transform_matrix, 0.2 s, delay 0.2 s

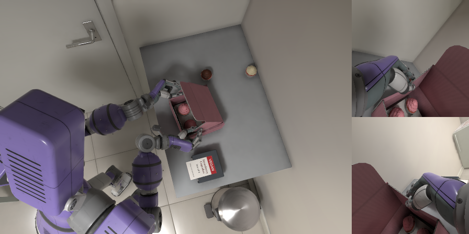R 462 -150 165, 93 -9 -37, -10 -100 1, 0, tips 15 37 124, 25 54 126, 6 52 124, -10 43 56. L 549 11 165, 57 -74 -36, -79 -61 1, 1, tips 14 -37 124, 26 -54 126, 6 -52 123, -10 -43 56. Base. Camera 230 -224 1250, 20 16 -97, 63 -78 0
right matrix: 0.364 -0.097 0.926 0.462 -0.030 -0.995 -0.092 -0.150 0.931 0.006 -0.366 0.165; gripper: 0.000; thumb: 0.015 0.037 0.124; index: 0.025 0.054 0.126; middle: 0.006 0.052 0.124; ring: -0.010 0.043 0.056
left matrix: 0.224 -0.792 0.568 0.549 -0.282 -0.610 -0.740 0.011 0.933 0.005 -0.360 0.165; gripper: 0.001; thumb: 0.014 -0.037 0.124; index: 0.026 -0.054 0.126; middle: 0.006 -0.052 0.123; ring: -0.010 -0.043 0.056
base: 0.000 0.000 0.000

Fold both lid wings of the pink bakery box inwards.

right matrix: 0.373 -0.088 0.923 0.463 -0.026 -0.996 -0.085 -0.149 0.927 0.007 -0.374 0.163; thumb: 0.018 0.049 0.121; index: 0.021 0.041 0.121; middle: 0.006 0.049 0.122; ring: -0.010 0.044 0.056
left matrix: 0.223 -0.797 0.561 0.549 -0.288 -0.604 -0.743 0.009 0.931 0.004 -0.365 0.165; gripper: 0.006; thumb: 0.014 -0.034 0.124; index: 0.026 -0.057 0.127; middle: 0.006 -0.055 0.124
